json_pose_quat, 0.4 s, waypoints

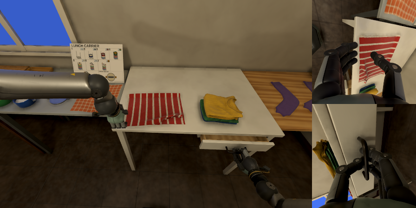R 492 -464 747, 93 0 -37, -37 1 -93, 0, tips 0 0 140, 23 -1 143, 0 10 147, -23 0 143. L 553 192 948, 41 3 -91, 91 5 41, 32, tips 0 26 145, 23 -24 146, 0 -24 146, -23 -24 147. Base. Head 2 47. Camera 135 1 1511, 68 2 -73, 3 -100 0
{"right": {"position": [0.492, -0.464, 0.747], "rotation": [0.401, -0.583, 0.586, -0.396], "gripper": 0.000, "thumb": [0.000, 0.000, 0.140], "index": [0.023, -0.001, 0.143], "middle": [0.000, 0.010, 0.147], "ring": [-0.023, 0.000, 0.143]}, "left": {"position": [0.553, 0.192, 0.948], "rotation": [0.144, 0.670, 0.712, 0.154], "gripper": 0.032, "thumb": [0.000, 0.026, 0.145], "index": [0.023, -0.024, 0.146], "middle": [0.000, -0.024, 0.146], "ring": [-0.023, -0.024, 0.147]}, "base": [0.000, 0.000, 0.000], "head": [0.030, 0.819]}

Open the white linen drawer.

{"right": {"position": [0.448, -0.466, 0.749], "rotation": [0.400, -0.584, 0.585, -0.396], "thumb": [0.000, 0.013, 0.132], "index": [0.023, -0.006, 0.140], "middle": [0.000, -0.006, 0.140], "ring": [-0.023, -0.005, 0.141]}, "left": {"middle": [0.000, -0.024, 0.147]}}
